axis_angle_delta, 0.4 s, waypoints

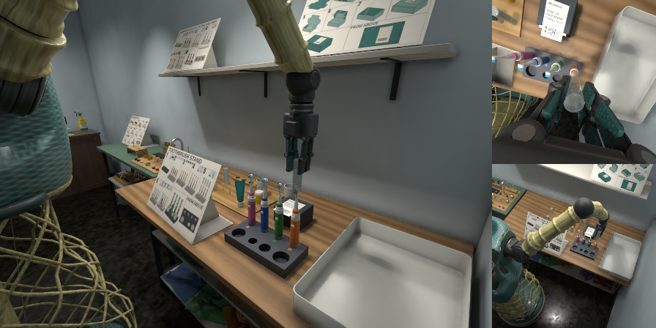R 579 -650 1114, 0 0 -100, -7 -100 0, 24. Base. Camera 7 -945 1335, 72 62 -32, 65 -76 -2

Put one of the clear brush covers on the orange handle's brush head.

position: 0.1 0.0 -5.4; rotation: -0.05 -1.00 -0.02 0.1; gripper: 0.1
base: 0.0 0.0 0.0
